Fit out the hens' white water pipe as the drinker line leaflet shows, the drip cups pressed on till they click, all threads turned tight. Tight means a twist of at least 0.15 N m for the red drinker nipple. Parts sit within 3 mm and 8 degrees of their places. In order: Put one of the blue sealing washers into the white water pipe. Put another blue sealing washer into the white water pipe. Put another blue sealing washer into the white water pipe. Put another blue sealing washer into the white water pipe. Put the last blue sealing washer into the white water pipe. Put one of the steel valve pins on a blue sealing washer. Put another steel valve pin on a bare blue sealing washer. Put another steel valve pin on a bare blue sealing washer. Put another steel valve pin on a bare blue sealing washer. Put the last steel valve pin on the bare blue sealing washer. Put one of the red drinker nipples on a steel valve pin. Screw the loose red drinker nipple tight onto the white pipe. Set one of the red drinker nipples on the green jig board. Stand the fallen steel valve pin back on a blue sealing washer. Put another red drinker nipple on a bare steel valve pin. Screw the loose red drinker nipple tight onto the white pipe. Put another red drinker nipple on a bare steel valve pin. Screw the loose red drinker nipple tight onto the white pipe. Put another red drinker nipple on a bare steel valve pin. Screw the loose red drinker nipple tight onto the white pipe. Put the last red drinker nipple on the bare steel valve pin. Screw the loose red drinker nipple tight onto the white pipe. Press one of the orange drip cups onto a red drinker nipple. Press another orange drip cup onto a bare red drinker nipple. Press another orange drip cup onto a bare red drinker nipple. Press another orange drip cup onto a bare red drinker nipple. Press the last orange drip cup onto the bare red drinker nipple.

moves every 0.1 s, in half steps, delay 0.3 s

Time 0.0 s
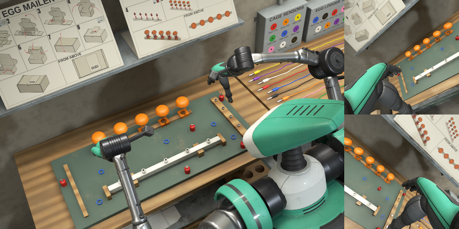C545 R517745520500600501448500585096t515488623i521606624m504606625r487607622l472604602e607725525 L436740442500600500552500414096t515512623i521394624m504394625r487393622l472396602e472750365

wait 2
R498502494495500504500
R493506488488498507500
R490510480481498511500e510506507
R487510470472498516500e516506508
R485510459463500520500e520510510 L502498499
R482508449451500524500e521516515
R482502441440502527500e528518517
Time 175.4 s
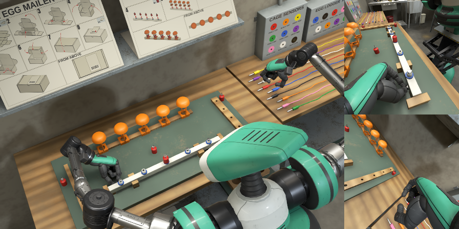C545 R573780562500600500419500559009t517530606i518565608m506544574r490540566l479539560e643768493 L416817477521585452413494451000t516459623i517449624m506456569r490460561l479460555e419765418

L495498506t499499500i500502500m500500499r500499499l500500499
L495500506t499501501i499498502m500500507r500501506l501501505
L495500506t500498501i500501501
L495500504t500499500i500500499
Lt500493498i501506498m500500501r500500501l500500501
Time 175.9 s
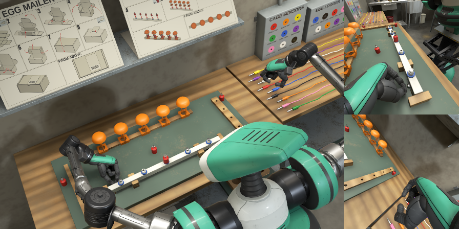C545 R573780562500600500419500559009t517530606i518565608m506544574r490540566l479539560e643768493 L415817478521585452413494451000t515459624i517448624m506456567r490458560l478460554e420765420

Lt501488496i502511496m500500497r500500497l500500497
Lt500487496i502512496
L500500500m500500497r500500497
L500496500498502507500m500500497r500500497l501499498
L504488499496508518500m500500497l501499498
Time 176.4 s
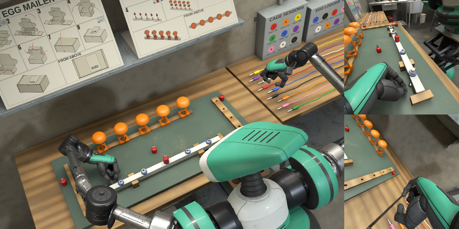C545 R573780562500600500419500559009t517530606i518565608m506544574r490540566l479539560e643768493 L414817479521585452413494451000t516459624i517448625m507456573r490460565l479461558e420766421

L506484498495510521500m500500497r500500497l500499498
L505488496m500500497r500500497l500500498
L500496497m500500497l500500498
Lm500500497r499499498l500499498
Lt501497498i501503499m500500497r499499498
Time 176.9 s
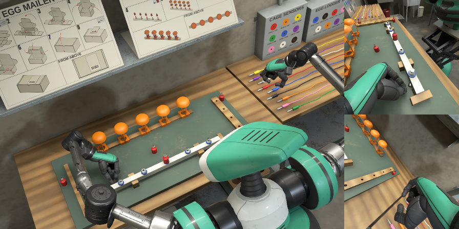C545 R573780563500600500419500559009t517530606i518565608m506544574r490540566l479539560e643768493 L415815479511586450412485455000t515458624i517448625m507456568r491460560l479460554e420763421

Lt500497498m500499500r499498500l500499500
L502494496499504506500t500497498m500500502r500499501l500500501
L506490491496508515500m500500503r500500502l500501502
L506490488496508515500m500500503r500500502
L504494489499504508500m500500502l501501502
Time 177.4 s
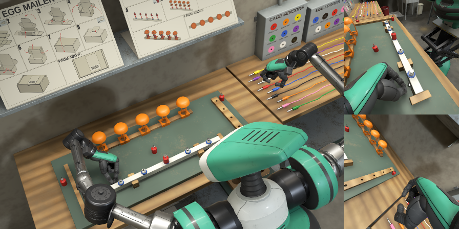C545 R573780562500600500419500559009t517530606i518565608m506544574r490540566l479539560e643768493 L414815479510586449412484455000t515459624i517448625m507456564r490459557l478459552e420763420

L502498493i500503499r500500501
L502498496
hold
Lt500497499
hold
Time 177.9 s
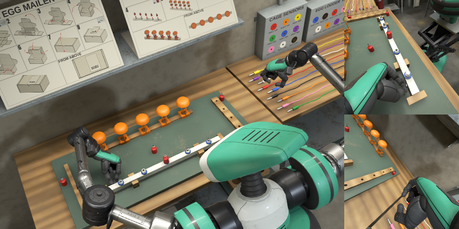C545 R573780562500600500419500559009t517530606i518565608m506544574r490540566l479539560e643768493 L415813476500585448412476460000t515459624i517448625m507456568r490458560l479460554e420760418

L500500497
L502502496
L502504496
L502506499
L500506500
L500504500
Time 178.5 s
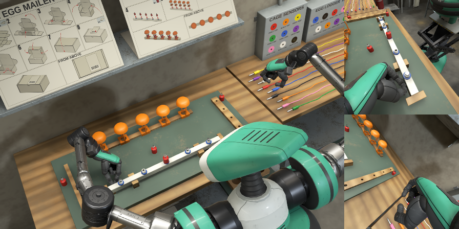C545 R573780562500600500419500559009t517530606i518565608m506544574r490540566l479539560e643768493 L416814476501585448412476460000t515460624i517448625m507456568r490459560l479460555e420760417

L500502500
L501502502
L501502504i501502499
L500502507
L500502507
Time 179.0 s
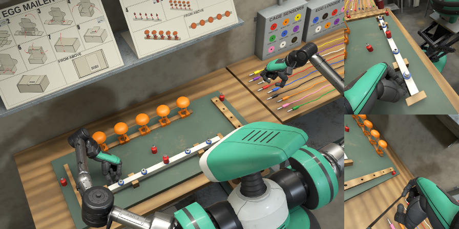C545 R573780562500600500419500559009t517530606i518565608m506544574r490540566l479539560e643768493 L416815476501585448412476460000t515460624i517448625m507456568r490459560l479460555e419760417

L502500506
L501498504
L501498504
L501494504
L502490503
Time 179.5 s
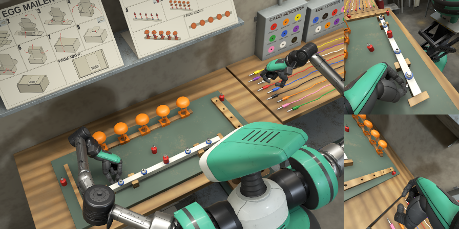C545 R573780562500600500419500559009t517530606i518565608m506544574r490540566l479539560e643768493 L416815477501585448412476460000t515460624i517448625m507456568r490459560l479460555e420761419

L501490502
L500492503
L500494503
hold
Lt500496499
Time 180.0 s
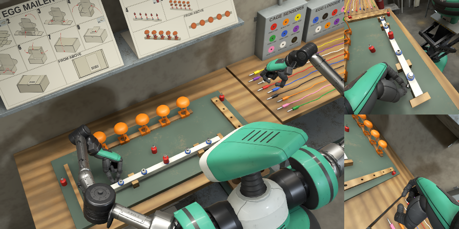C545 R573780562500600500419500559009t517530606i518565608m506544574r490540566l479539560e643768493 L416814478500585448412476460000t515460624i517448625m507456568r490459560l479460555e420760419

hold
Li500503499
L501500494
L500500490
L499500486
L499502486
L500504490
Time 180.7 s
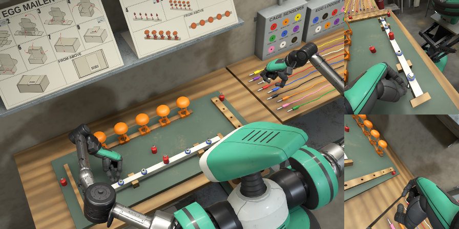C545 R573780562500600500419500559009t517530606i518565608m506544574r490540566l479539560e643768493 L416813479500585448412476460000t515459624i517447625m507456568r490459560l479460555e421760420

L499506496
L500506500
L500504500
L501502502
L501502504
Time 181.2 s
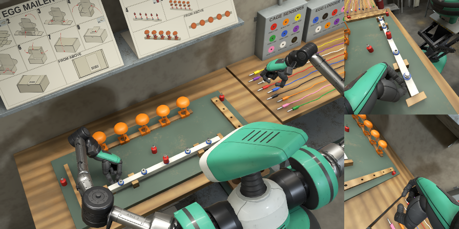C545 R573780562500600500419500559009t517530606i518565608m506544574r490540566l479539560e643768492 L416814476500585448412476460000t515459624i517447625m507456568r490459560l479460555e419761417

L502502509
L503504510t500497499
L503502510
L502502509
L500498507
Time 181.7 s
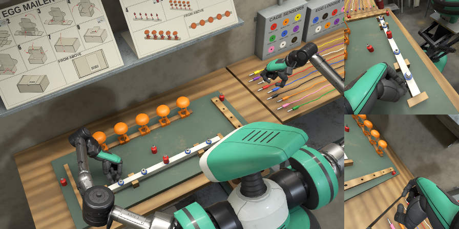C545 R573780562500600500419500559009t517530606i518565608m506544574r490540566l479539560e643768493 L416815477501585448412476460000t515459624i517448625m507456568r490459560l479460555e420761418

L501496504
L501492504
L500490503e503492508
L501490502e502492503
L501492502e502492503
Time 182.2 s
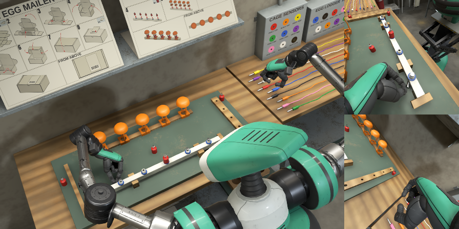C545 R573780562500600500419500559009t517530606i518565608m506544574r490540566l479539560e643768493 L416815479501585448412476460000t515459624i517448625m507456568r490459560l479460555e421761420

hold
hold
hold
L500500490
L499500481i500502500
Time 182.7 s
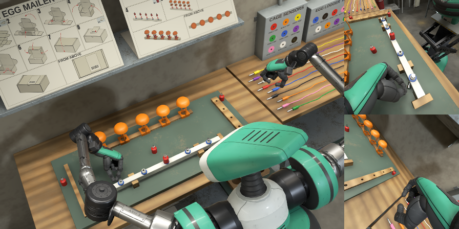C545 R573780562500600500419500559009t517530606i518565608m506544574r490540566l479539560e643768493 L417813480500585448412476460000t515459624i517448625m507456568r490459560l479460555e421760421

L497500480
L498500484
L498504491i501503499
L499508496
hold
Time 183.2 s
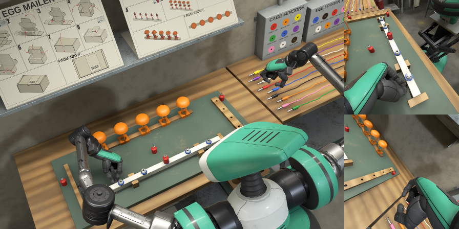C545 R573780562500600500419500559009t517530606i518565608m506544574r490540566l479539560e643768493 L416813477501585448412476460000t515459624i517447626m507456568r490459560l479460555e420760418

L500504500
L498502501
L494502502
L492502503
L491502504
